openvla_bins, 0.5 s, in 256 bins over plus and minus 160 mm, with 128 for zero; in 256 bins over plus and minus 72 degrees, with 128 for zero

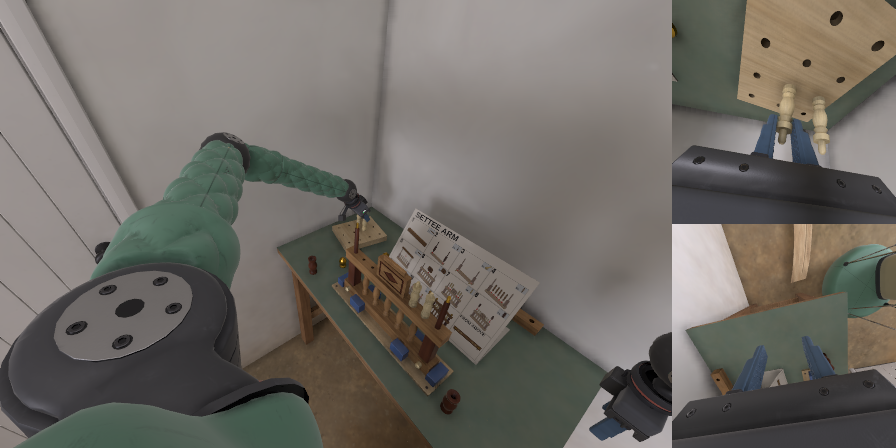R 488 354 501, 1 79 62, -82 36 -45, 50. L 129 -30 1227, 44 48 76, -56 -51 65, 20. Base. Camera 832, -1 -79 -62

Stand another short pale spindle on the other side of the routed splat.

128 128 128 128 128 128 115 128 113 115 128 128 128 0 128 128 128
